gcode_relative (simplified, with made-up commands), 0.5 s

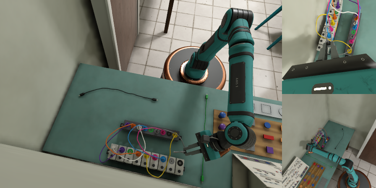R 845 210 228, 52 -45 -73, -64 -76 1, 12. Camera 1043 87 1002, -35 -23 -91, -59 81 2

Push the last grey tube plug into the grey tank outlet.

G91 G1 X28.9 Y-14.5 Z-75.8 A-1.2 B-1.7 C-0.8 S0.5
